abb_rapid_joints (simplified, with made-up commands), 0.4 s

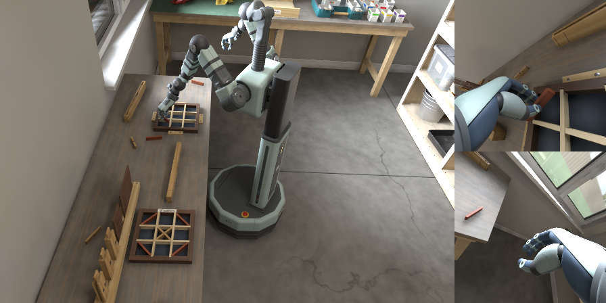R joints 151 -9 -60 125 -56 -6 -21, 424 -369 206, 0 0 -100, 100 0 0, 16, tips 13 25 104, 20 53 105, 5 54 105, -8 34 55. L joints 138 -6 12 120 43 -11 75, 448 275 67, 1 3 -100, -29 -96 -3, 3, tips 13 -31 104, 20 -47 106, 5 -46 106, -8 -36 47. Torso joints 664. Base. Camera -519 1458 1277, 31 -65 -69, -87 -49 7
T_ROB_R: MoveAbsJ [151.2,-9.1,-60.5,124.7,-56.2,-6.2,-21.2], v10, fine, tool0;
T_ROB_R: g_MoveTo 16.0;
T_ROB_R: Set_thumb [12.6,25.0,104.0];
T_ROB_R: Set_index [19.7,53.5,105.0];
T_ROB_R: Set_middle [5.1,53.6,104.9];
T_ROB_R: Set_ring [-8.3,33.8,55.2];
T_ROB_L: MoveAbsJ [138.3,-6.4,11.9,120.0,42.5,-10.9,75.0], v10, fine, tool0;
T_ROB_L: g_MoveTo 3.3;
T_ROB_L: Set_thumb [12.9,-30.6,104.4];
T_ROB_L: Set_index [19.9,-46.8,105.7];
T_ROB_L: Set_middle [4.9,-46.3,105.7];
T_ROB_L: Set_ring [-8.4,-35.7,47.3];
Set_torso [664.1];
Set_base [0.0,0.0,0.0];

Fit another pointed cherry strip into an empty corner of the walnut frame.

T_ROB_R: g_MoveTo 16.3;
T_ROB_R: Set_thumb [12.7,25.0,103.9];
T_ROB_R: Set_index [19.7,53.0,105.0];
T_ROB_R: Set_middle [5.1,53.1,104.9];
T_ROB_R: Set_ring [-8.6,33.4,55.5];
T_ROB_L: MoveAbsJ [136.0,-6.8,11.8,119.1,42.6,-9.9,76.2], v30, fine, tool0;
T_ROB_L: g_MoveTo 0.0;
T_ROB_L: Set_thumb [13.8,-42.5,100.3];
T_ROB_L: Set_index [18.8,-40.2,103.5];
T_ROB_L: Set_middle [4.9,-40.3,102.8];
T_ROB_L: Set_ring [-8.3,-35.3,47.6];
Set_base [-0.2,0.0,0.0];
